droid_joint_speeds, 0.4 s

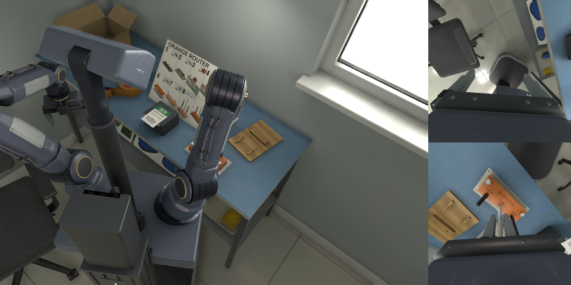R joints -34 20 -39 121 -12 43 -9, 368 -230 126, 0 0 -100, -25 97 0, 17. L joints -8 -11 -14 125 -25 66 29, 279 299 213, 0 0 -100, 41 -91 0, 110. Torso joints 486. Base. Camera -443 -239 1119, 62 0 -79, 11 -99 8

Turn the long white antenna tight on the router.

[0.40, -0.08, 0.47, -0.01, -0.23, 0.05, -2.00, 0.85, 0.00, 0.00, 0.00, 0.00, 0.00, 0.00, 0.00, 0.00, 0.000, 0.000, 0.000, 0.000]
